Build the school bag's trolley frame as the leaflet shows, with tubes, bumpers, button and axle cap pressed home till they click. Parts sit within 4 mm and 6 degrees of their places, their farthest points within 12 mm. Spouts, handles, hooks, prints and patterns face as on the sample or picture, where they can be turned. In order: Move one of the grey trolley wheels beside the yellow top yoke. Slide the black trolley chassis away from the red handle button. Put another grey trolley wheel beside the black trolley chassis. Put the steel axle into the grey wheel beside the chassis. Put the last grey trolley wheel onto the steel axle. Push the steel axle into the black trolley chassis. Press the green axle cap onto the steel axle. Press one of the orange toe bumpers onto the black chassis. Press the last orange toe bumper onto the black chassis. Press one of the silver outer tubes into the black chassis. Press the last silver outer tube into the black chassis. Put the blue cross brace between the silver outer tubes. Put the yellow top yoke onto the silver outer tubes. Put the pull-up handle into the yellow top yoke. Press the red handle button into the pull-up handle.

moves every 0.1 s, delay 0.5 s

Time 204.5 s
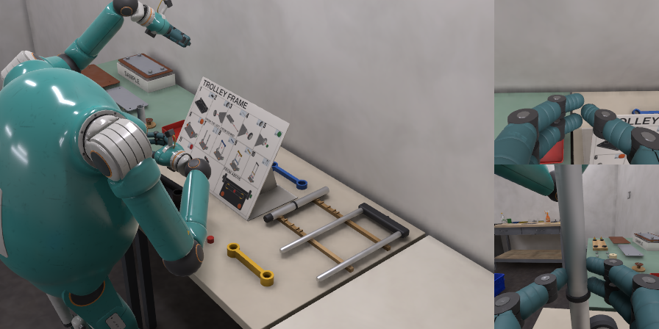C531 R428721651431500572572500569016t500484645i512516646m488517646e463733537 L452668719564564542555500417000t500514644i512499646m488499646e361683701

R500508500 Lt500505502i500496502m500496502
R500513500 Lm500497501
R500514500 Lt500502501i500499501m500499501
R500511500 Lt500494498i500504498m500504498
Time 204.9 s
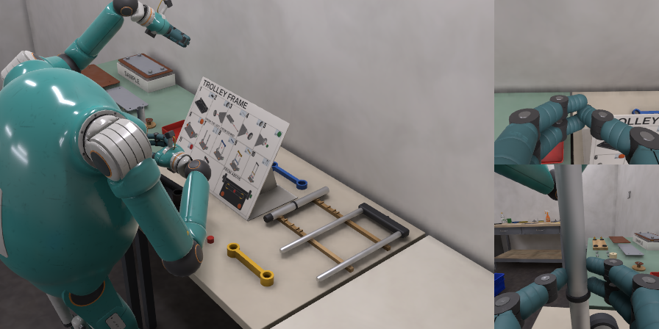C531 R428722651431500572572500569016t500484645i512516646m488517646e463734537 L452668719564564542555500417000t500509642i512502644m488502644e361683701

R500505500 Lt500488495i500509496m500509496
R500502500 Li500509495m500509495
Lt500493497i500506497m500506497
Lt500499500i500501500m500501500
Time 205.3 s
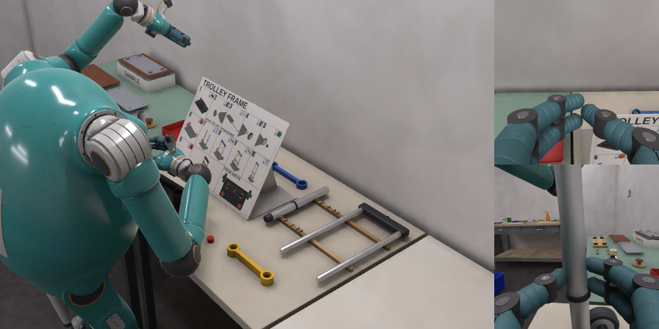C531 R428726651431500572572500569016t500484645i512516646m488517646e461734536 L452669719564564542555500417000t500513644i512499645m488499645e361683701

Rt500512495i500490496m500490497 Lt500505502i500496502m500496502
Rt500502499i500498499m500498499
Rt500499500i500501500m500501500
Rt500497500i500502500m500502500 Lt500498499i500502499m500502499
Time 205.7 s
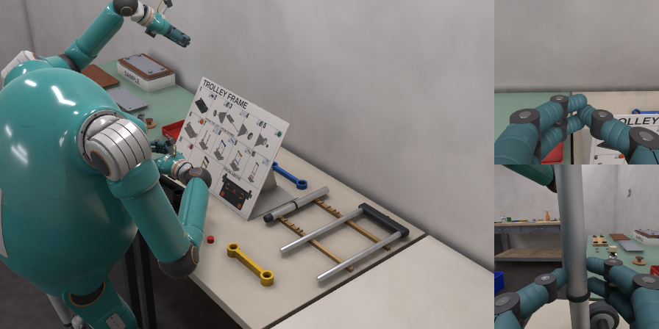C531 R428728651431499572572500569016t500484645i512516646m488517646e460734536 L452668719564564542555500417000t500509643i512502644m488502644e361683701

Rt500497500i500503500m500503500 Lt500491496i500507496m500507496
Rt500493500i500506500m500506500 Lt500488494i500509495m500509495
Rt500493500i500507500m500507500
Ri500505500m500504500 Lt500496499i500503499m500503499
Rm500502500 Lt500503501i500498501m500498501
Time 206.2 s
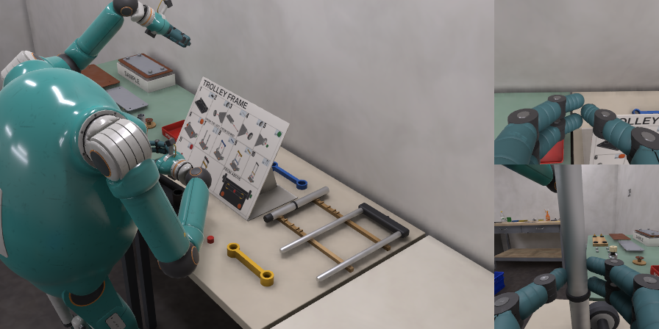C531 R428728651431500572572500569018t500482645i512518647m488518646e460734536 L452669719564564542555500417000t500513644i512499646m488499646e361683701

Lt500505502i500496502m500496502
Li500497501m500497501
Lt500502501i500499501m500499501
R500495500 Lt500494498i500504498m500504498
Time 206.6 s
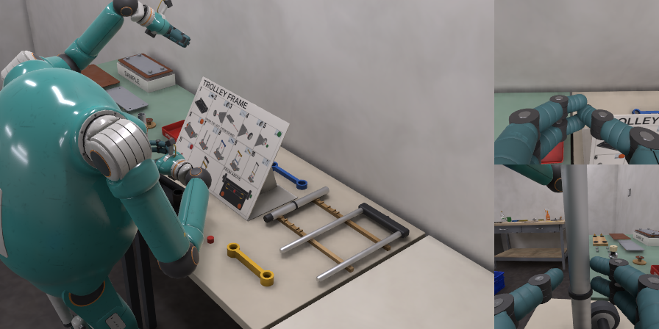C531 R428728651431500572572500569030t500476645i512523647m488523646e460734536 L452669719564564542555500417000t500509642i512502644m488502644e361683701

R500483500 Lt500488495i500509496m500509496
R500471500
R500462500 Lt500493497i500506497m500506497
R500457500 Lt500500499i500501500m500501500
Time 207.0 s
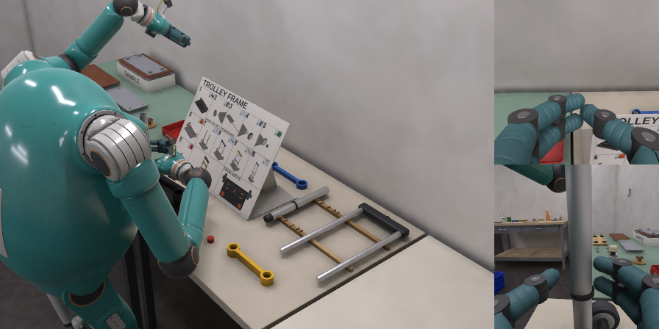C531 R428728651431500572572500569034t500474645i512525647m488525647e460734536 L452668719564564542555500417000t500513644i512499645m488499645e361683701

R500456500 Lt500505502i500496502m500496502
R500456499
R499457499 Li500497501m500497501
R495465497 Lt500497499i500502499m500502499
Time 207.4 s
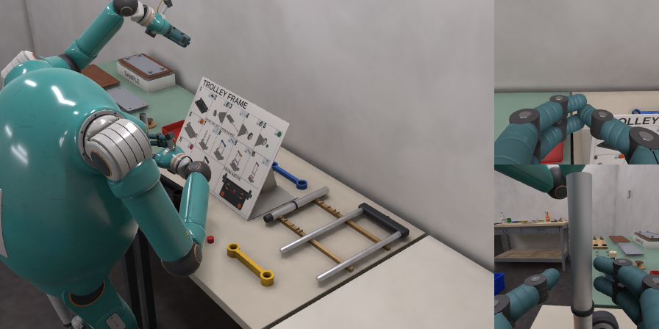C531 R428721651431500572572500569034t500474645i512525647m488525647e463733537 L452668719564564542555500417000t500509643i512502644m488502644e361683701

R486482493 Lt500491496i500507496m500507496
R482497491 Lt500488494i500509495m500509495
R486505493 Lt500492496i500507496m500507496
R492506497 Lt500499500i500501500m500501500
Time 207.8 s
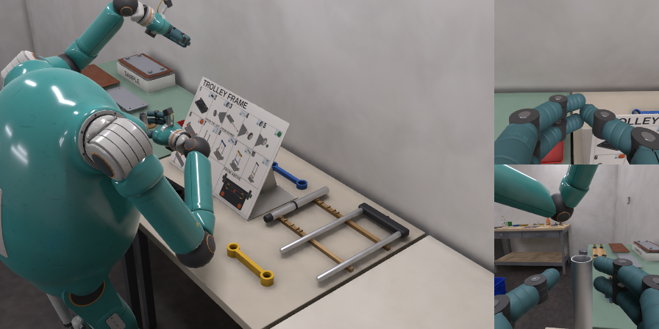C531 R428702651431500572572500569034t500474645i512525647m488525647e471730541 L452668719564564542555500417000t500513644i512500645m488500645e361683701

R497504499 Lt500505502i500496502m500496502
hold
hold
Lt500498499i500502499m500502499
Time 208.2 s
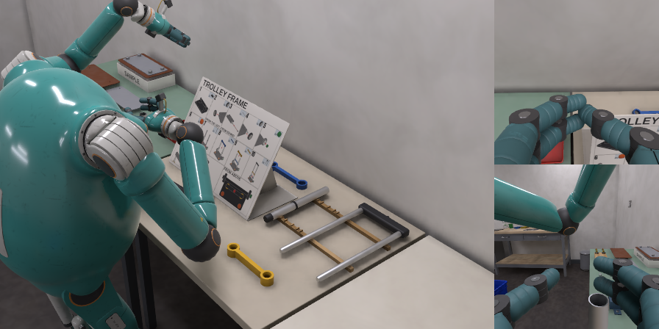C531 R423693649431500572572500569034t500474645i512525647m488525647e472729543 L452669719564564542555500417000t500510643i512502644m488502644e361683701

R500502500 Lt500491496i500507496m500507496
R500505500 Lt500488495i500509495m500509495
R500507500
R500508500 Lt500496499i500503499m500503499
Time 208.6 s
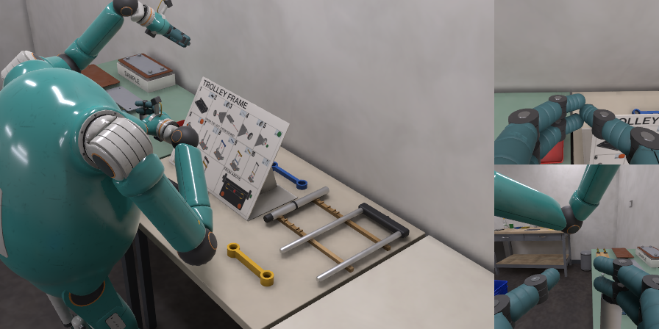C531 R421695648431500572572500569034t500474645i512525647m488525647e471730542 L452669719564564542555500417000t500512644i512500645m488500645e361683701

R500510500 Lt500503501i500498501m500498501
R500512500 Lt500505502i500497502m500497502
R500514501
Lt500502501i500499501m500499501
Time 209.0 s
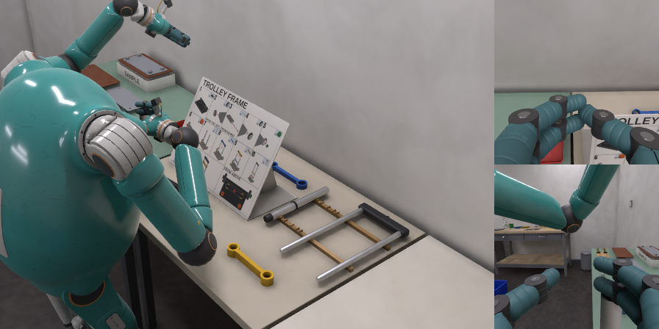C531 R421696648431500572572500569034t500474645i512525647m488525647e471730541 L452668719564564542555500417000t500510642i512502644m488502644e361683701

Lt500494498i500504498m500504498
Lt500488494i500509495m500509495
hold
R501514500m500498500 Lt500493497i500506497m500506497
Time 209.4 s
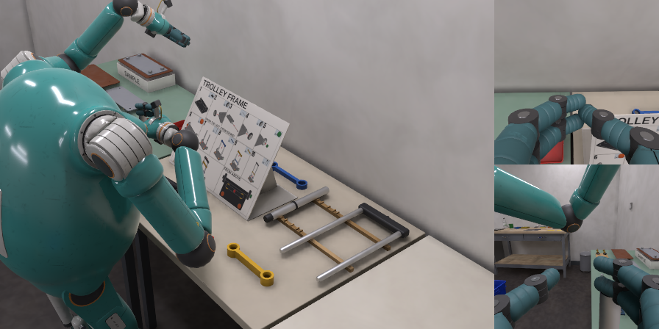C531 R421696648431498572572498569035t500474645i512525647m488526647e470730540 L452668719564564542555500417000t500511643i512500645m488500645e361683700

R501516501 Lt500500501i500501500m500501500
R501518501 Lt500505502i500496502m500496502
Rm500497499
R500517501
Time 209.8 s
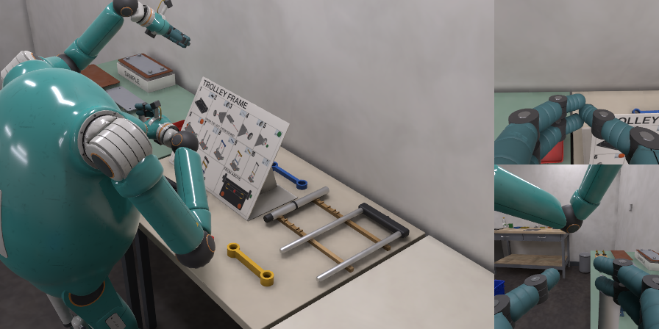C531 R420697648431498572572496569035t500474645i512525647m488527647e470730540 L452669719564565542555500417000t500510643i512501644m488501644e361683700

Rm500496499 Lt500498499i500502499m500502499
Lt500491496i500507496m500507496
Rm500495499 Lt500488495i500509495m500509495
R500518501
